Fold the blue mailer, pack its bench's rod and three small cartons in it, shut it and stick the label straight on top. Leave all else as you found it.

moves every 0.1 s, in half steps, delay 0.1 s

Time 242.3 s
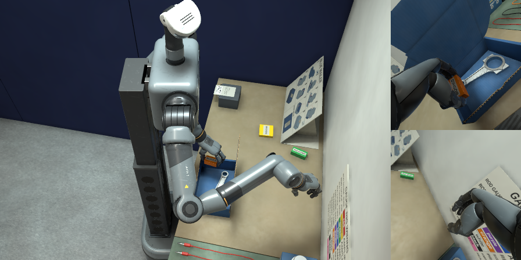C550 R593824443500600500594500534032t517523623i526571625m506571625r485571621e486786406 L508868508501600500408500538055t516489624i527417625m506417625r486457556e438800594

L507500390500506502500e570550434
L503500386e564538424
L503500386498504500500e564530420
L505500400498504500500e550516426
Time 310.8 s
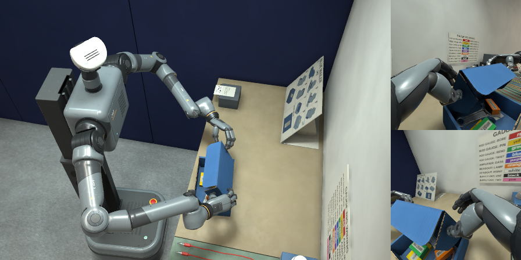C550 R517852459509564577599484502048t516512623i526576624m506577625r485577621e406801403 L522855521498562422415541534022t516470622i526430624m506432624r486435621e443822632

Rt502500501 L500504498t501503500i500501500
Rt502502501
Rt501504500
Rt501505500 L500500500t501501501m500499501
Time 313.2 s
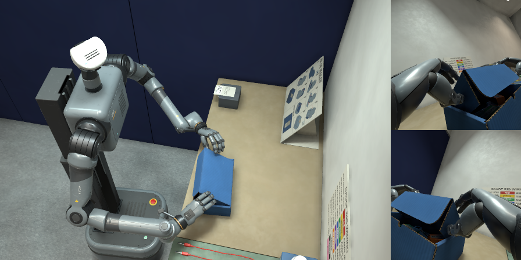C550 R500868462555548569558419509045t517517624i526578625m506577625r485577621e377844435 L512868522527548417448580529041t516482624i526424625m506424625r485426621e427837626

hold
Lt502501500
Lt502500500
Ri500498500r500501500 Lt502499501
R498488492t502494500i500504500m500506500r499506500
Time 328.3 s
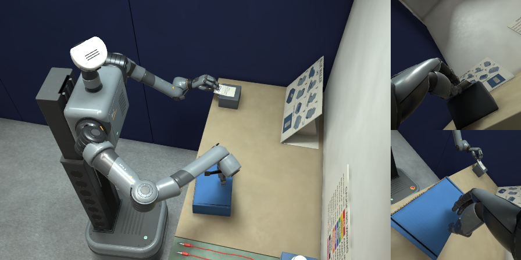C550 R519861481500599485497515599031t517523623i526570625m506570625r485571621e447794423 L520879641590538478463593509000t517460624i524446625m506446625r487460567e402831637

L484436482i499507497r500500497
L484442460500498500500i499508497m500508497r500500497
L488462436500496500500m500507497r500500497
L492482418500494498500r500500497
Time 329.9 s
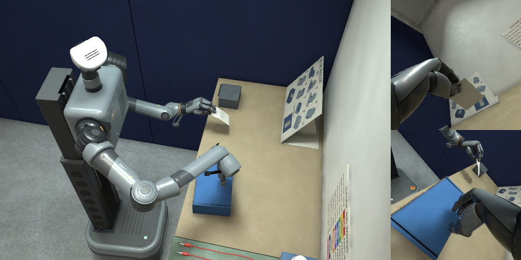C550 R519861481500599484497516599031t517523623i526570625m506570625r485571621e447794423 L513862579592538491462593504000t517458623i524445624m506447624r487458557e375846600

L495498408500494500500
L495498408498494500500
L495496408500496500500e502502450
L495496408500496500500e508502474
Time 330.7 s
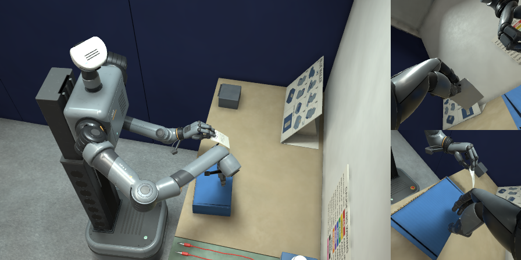C550 R519861481500599485497515599031t517523623i526570625m506570625r485571621e447794423 L510860539593537498463593501000t517458623i524445624m506447624r487458557e377849577

L495496408500494500500e544516494
L495496408500496502500e552516494
L495498408500496502500e562514492
L494498414500496500500e566512490
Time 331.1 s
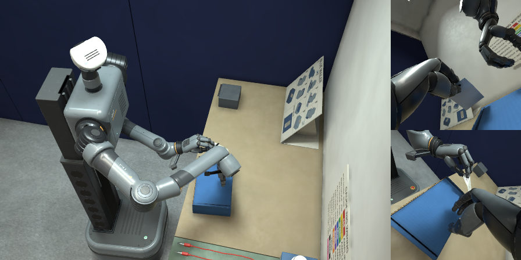C550 R519861481500599485497515599031t517523623i526570625m506570625r485571621e447794423 L509859519593537502463593499000t517458623i524445624m506447624r487458557e386852575

L496498446e544506492
Le514502498
hold
Li499509497r500499500
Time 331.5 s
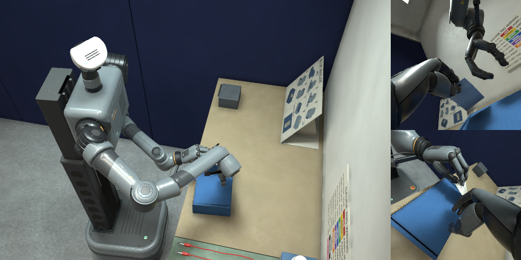C550 R519861481500599485497515599031t517523623i526570625m506570625r485571621e447794423 L509859507593537504463593499000t517458623i524445624m506447624r487458557e395854574

hold
hold
B500500495
B500500480
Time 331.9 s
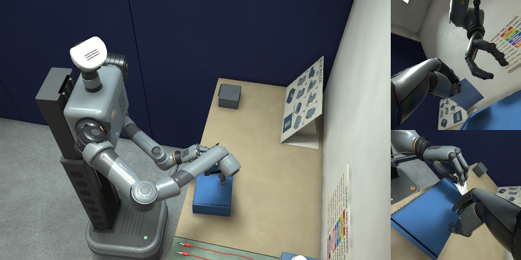C550 R519861481500599485497515599031t517523623i526570625m506570625r485571621e447794423 L508859507593537504463593499000t517458623i524446625m506447624r486457557e395854574

L498500498 B500500462
R498500496 B500500450
B500500451
B500500464
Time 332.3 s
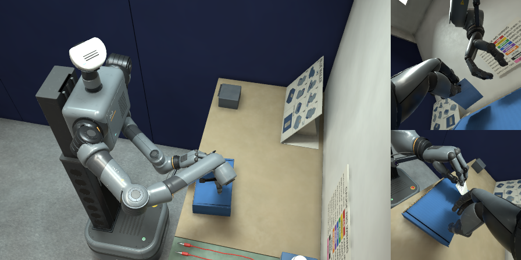C550 R514861469499599484506516599031t517523623i526570625m506570625r485571621e437794417 L506859496593537495463593502000t517458623i524446625m506447624r486457557e399854572

B500500484
R502498508 L502500506
hold
R502500502
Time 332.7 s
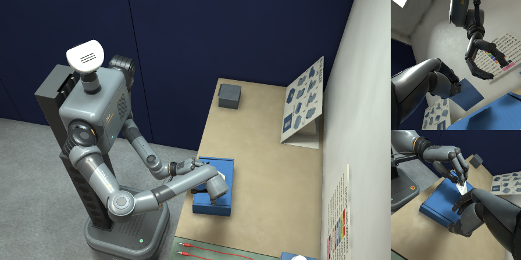C550 R509861459498599485513515598032t517523623i526570625m506570625r485571621e429794413 L503859486592537489463593505000t517458623i524446625m506447624r486457557e402854571

hold
hold
hold
hold
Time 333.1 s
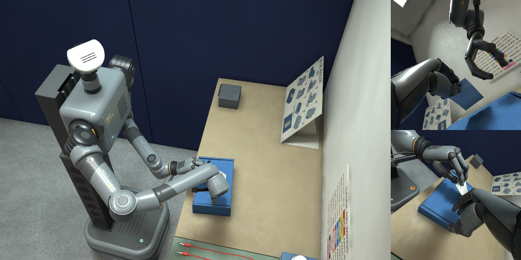C550 R510861460498599485512515598032t517523623i526570625m506570625r485571621e430794414 L503859487592537489463593505000t517458623i524446625m506447624r486457557e402854571

L500516498506506500500e518504516
L500532494512510498500e536508530
L498538496512510500500e540506532
R502500506 L494536498508506504500e532504528
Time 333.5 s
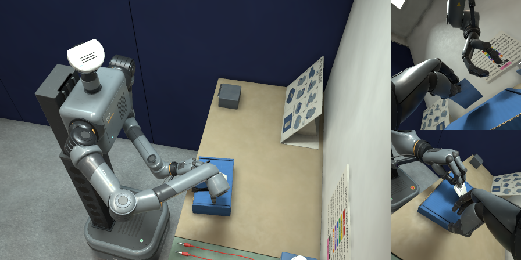C550 R510861460498599485512515598032t517523623i526570625m506570625r485571621e430794414 L503862487592537487464593510000t517458623i524446625m506447624r486457557e406854574

R504506532 L488530500506504508500e524502522
R506512560 L486526500504502510500e516500518
R508514572 L486522502502500512500e510500512
R510518572 L490522502502498510500e508500508
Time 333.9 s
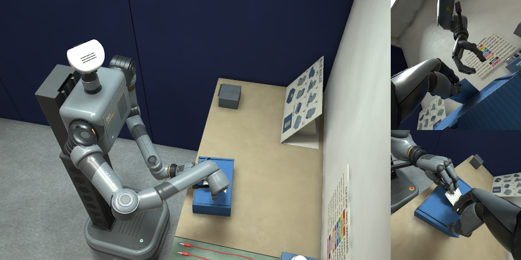C550 R511863467498599485512515598032t517523623i526570625m506570625r485571621e432795416 L501870486590542486460590516000t517458623i524446625m506447624r486457557e411855579

R508528558 L490520500502498510500e506500506
R506536542 L490520500502500510500e504500506
R502536526 L494512500e502500504
R500534514
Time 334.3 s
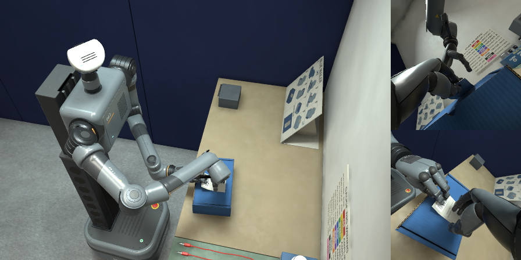C550 R513869480498599485512516598032t517523623i526570625m506570625r485571621e438799423 L498875487586550487453586517000t517458623i524446625m506447624r486457557e413855581

R500528506
R500522502
R500518500
R500518500
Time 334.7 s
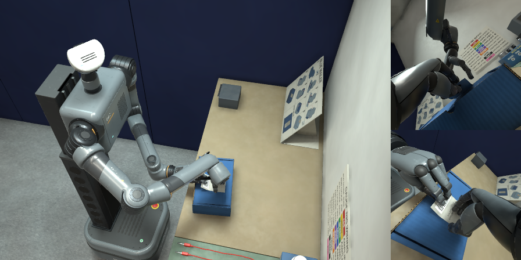C550 R513874481498599485512515598032t517523623i526570625m506570625r485571621e438802424 L498875487586550487452586517000t517458623i524446625m506447624r486457557e413855581

Lt501487495i499509496m500505498
R498510496498502500500i500502501
Ri500503501
Ri500504501
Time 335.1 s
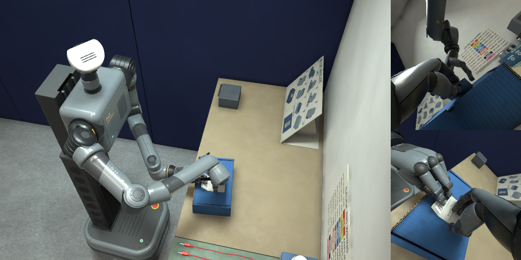C550 R513876482498599485513515598030t516523623i525568624m506570625r485571621e438802424 L498875487586550487452586517000t517459623i524446624m506447625r486457557e413855581

Lt501489496i499507497m500504498
R500514496i500505501 L500494500t500496499i500502499m500501499
R500518496 L502492500t500501500i500499500m500499500
R498518496i500506502 L502490498t500501500i500498500m500498500
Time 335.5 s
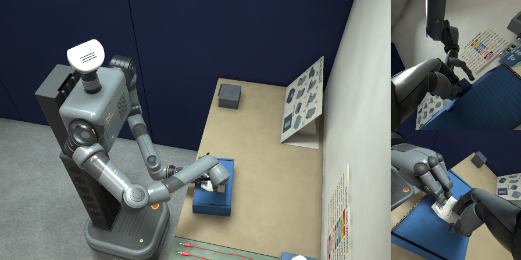C550 R513876482498599485513515598031t516523623i525568624m506570625r485571621e438803424 L498875487586550487452586517000t517460624i524446624m506447625r486457557e413855581

Rm500501500 L502490498t500500499i500497500m500497500
Ri501507502 L502492498t500499499i500497500m500497500
Ri501508501 L502492500t500501498i501494500m500493500r500501502
Ri501508502 L502490500t500507498i501489500m500489500r500501505
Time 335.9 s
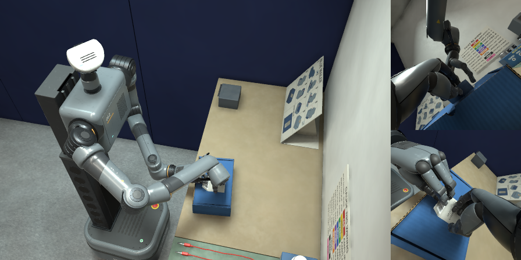C550 R513876482498599486513514598030t516523623i525568624m506570624r485571621e438803425 L499874487586550487452586517005t517466625i524444624m506445624r486457557e413855581

Ri501509502m500502501 L502492500t500511498i501487500m500487500r500503507
Ri501509502 L502492500t500509498i501491501r500502507e508500502
Ri501510501 L504492500t500506498e514500504
Ri501510501 Lr500500503e510500504
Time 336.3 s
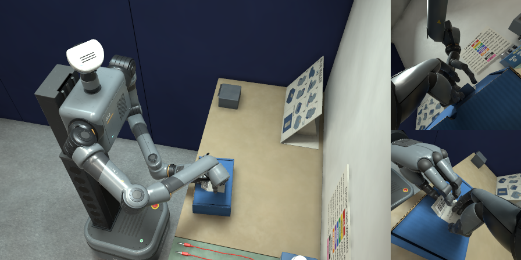C550 R513876482499599486513514598031t516523623i525568625m506571624r485571621e438803424 L500872487586549487453586517030t517478623i526431624m506432624r487460563e414855581

Lt499500499
Lt499498500
Ri501511501 Lt499496500
L498500500t499495500
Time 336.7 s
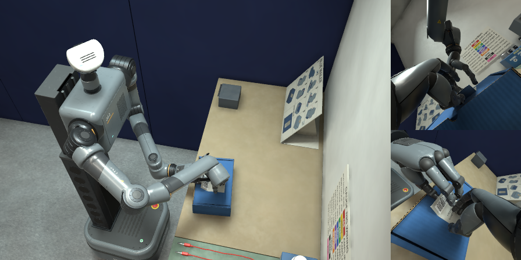C550 R513876482499599485513515598031t516523623i526569624m506571624r485571621e438803424 L500872487586549487453587517035t518482622i526430625m506431624r487460566e415855582

L492500500t499495500
Ri501511502 L486500502t499495501
Rm500501502 L480498502t499494500
L478496502t499493500
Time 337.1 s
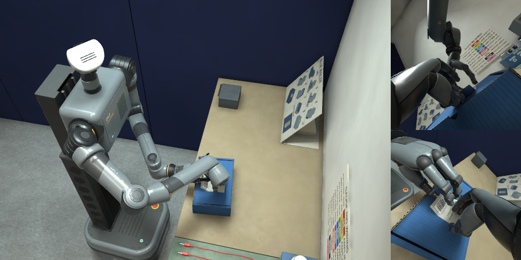C550 R513876482499599486513515598032t516523623i526570624m506571624r485571621e438803424 L499872487586549487453586517033t517480623i526430625m506431624r487460566e414855582

Ri501511502 L474496502
L470496502t499493499
L464494502500500502500
Ri501508501 L466496506t501500500
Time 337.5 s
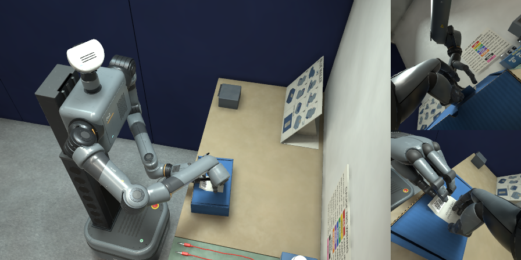C550 R513876482498599486513514598033t516523623i526573625m506570625r485571621e438803424 L494872487586549487453587517028t516475624i526430625m506431624r487460566e412855583

Ri501507501 L468498506t501503500
Ri501506501m500501500 L470498504
L482500502
hold
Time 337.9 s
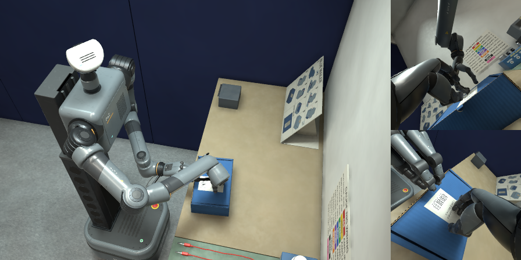C550 R512876482499599486513514598033t516522623i526573625m506570625r485571621e438803424 L486871488586550487452586517028t517475623i526430625m506431624r487460566e407854586

Ri500505501
hold
Rm500501500
Ri500504501
L504502498
L506504498
hold
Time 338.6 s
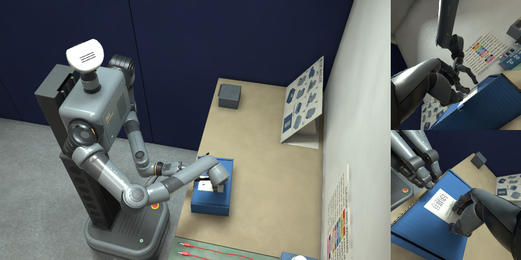C550 R513876482499599486513514598033t516522623i526572625m506571625r485571621e438803424 L485871488586550488452586517029t517476623i526430625m506431624r487460566e406854586

L504502498
Ri500504500m500501499
hold
R500512494i500503500 L500490516e500498520
R500500494m500499500 L496468548e488492550
R500490494i500502501 L500458574498498502500e476486568
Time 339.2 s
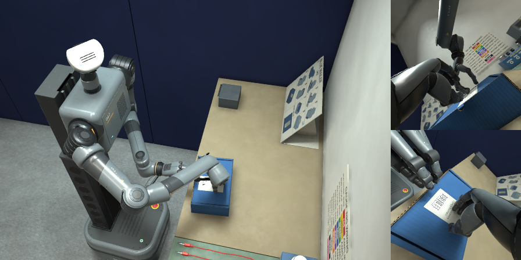C550 R513876482498599486513514598034t516522623i526572624m506572624r485571621e438803424 L486870490586550488452586517029t517476623i526430625m506431624r487460566e407854587

R500480498 L510462586496496504500e476480572
R490470502i500497500 L518468588496496506500e482476570
R474468504i500496499 L522470588496496506500
R460474506 L524472588496496506500
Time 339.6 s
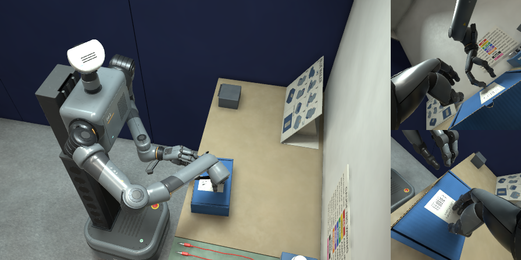C550 R512872481498599484513516598034t516522623i526574625m506571624r485571621e437801423 L487862507584552488449585514029t517476623i526430625m506431624r487460566e402850602

R452486506 L524472588496496506500
R456502506 L526472588496496504500
R468520504 L526472588496496504500
R482530502 L520480568496496504500
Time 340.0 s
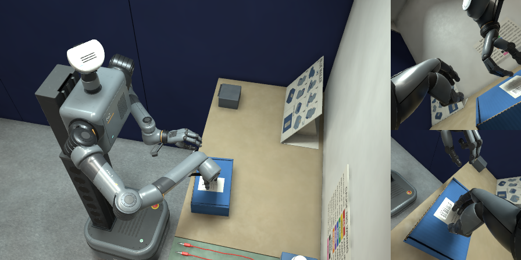C550 R503869483498599484513516598032t516522623i526571624m506571624r485571621e432799417 L492856526582556488445583510029t517476623i526430625m506431624r487460566e398843616

R492530502 L510490532
R498526500 L502498506
R500522498e504502504
R500516500
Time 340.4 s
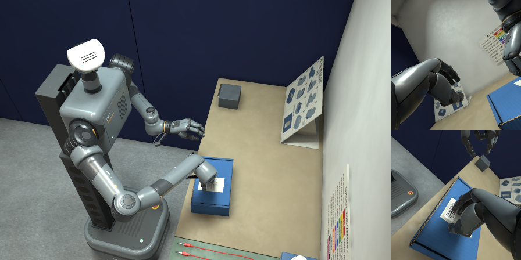C550 R500875483498599484513516598032t516522623i526571624m506571624r485571621e430802417 L495853535581557488443582507029t517476623i526430625m506431624r487460566e397838622

R500510500
R500506500
R500498498m500501501
R500486498i500502501
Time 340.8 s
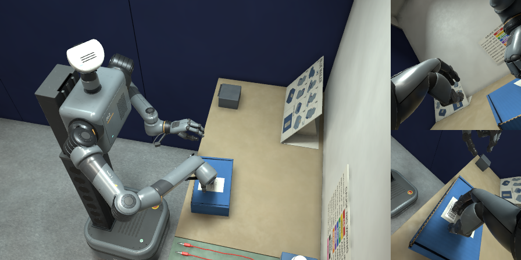C550 R500876483498599485513515598031t516522623i526569624m506570624r485571621e431802417 L495853535581557489444582507029t517476623i526430625m506431624r487460566e397838622

R500474498
R494456488
R486436468
R480426444502504500500
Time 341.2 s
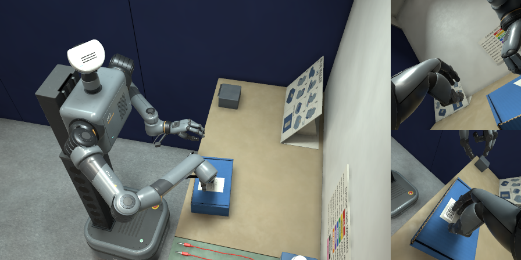C550 R500871482498599485513516598033t516522623i526571625m506571625r485571621e430799416 L495853535581557489443582507029t517476623i526430625m506431624r487460566e397838622

R474428430506512498500
R470442426512520496500
R470460430516528496500e420466458
R472472438516532496500e422466466
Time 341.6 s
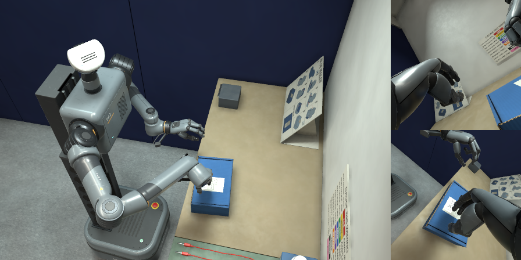C550 R495856469499599489521511597033t516522623i526571625m506571625r485571621e417791406 L495853535581557489443582507029t517476623i526430625m506431624r487460566e397838622

R476478442516532494500
R476482442516532494500
R474482442518532494500
R480486456514524496500
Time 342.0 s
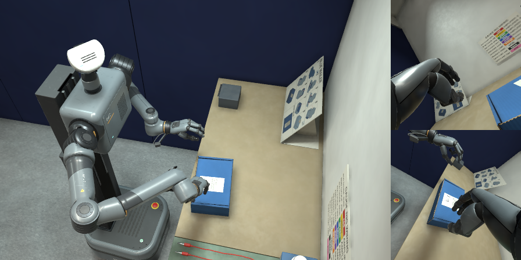C550 R489851456502600501544498590033t516522623i526571625m506571625r485571621e400784399 L495853535581557489443582507029t517476623i526430625m506431624r487460566e397839622

R490494478506512498500
hold
hold
hold
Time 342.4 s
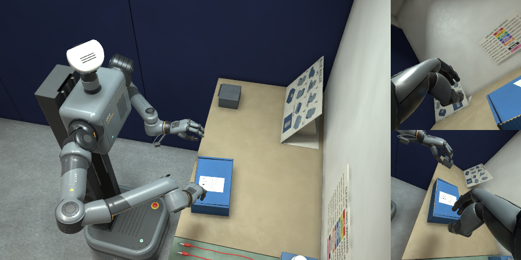C550 R487849450505600507554491584033t516522623i526571625m506571625r485571621e392781398 L495853535581557489444582507029t517476623i526430625m506431624r487460566e397839622

hold
hold
R500498500 L496498502
hold
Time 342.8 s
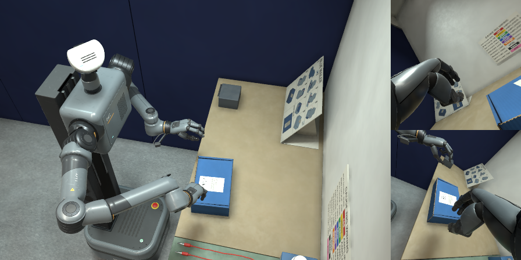C550 R487849450505600507554491584033t516522623i526571625m506571625r485571621e392781398 L495853535581557489443582507029t517476623i526430625m506431624r487460566e397839622

hold
hold
hold
hold
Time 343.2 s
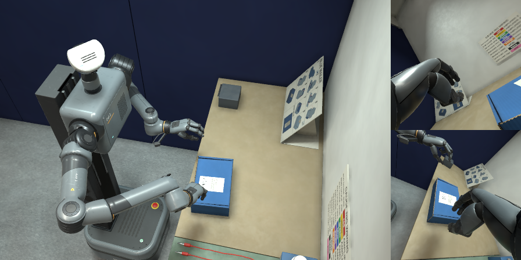C550 R487849451505600507554491584033t516522623i526571625m506571625r485571621e392781398 L494853535581557489443582507029t517476623i526430625m506431624r487460566e397838622

hold
hold
hold
hold
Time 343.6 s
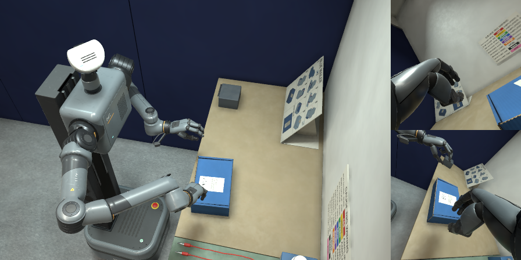C550 R487849451505600507554491584033t516522623i526571625m506571625r485571621e392781398 L494853535581557489443582507029t517476623i526430625m506431624r487460566e397838622

hold
hold
hold
hold
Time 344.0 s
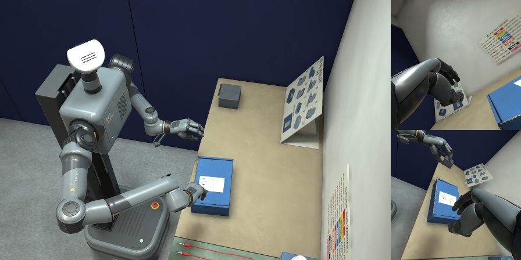C550 R487849451505600507554491584033t516522623i526571625m506571625r485571621e392781398 L494853535581557489443582507029t517476623i526430625m506431624r487460566e397838622

done
